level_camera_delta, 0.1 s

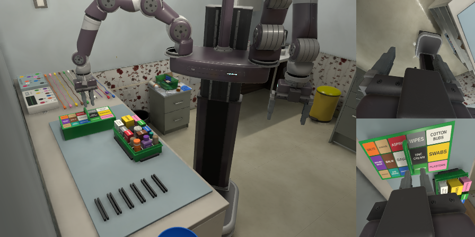R -416 565 1097, 1 100 -1, 87 0 50, 23. L 365 418 735, 0 100 1, -96 0 28, 94. Base. Camera 718, 1 50 86, 100 -2 0

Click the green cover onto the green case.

R479502509501501501500 L500500500 B500500500
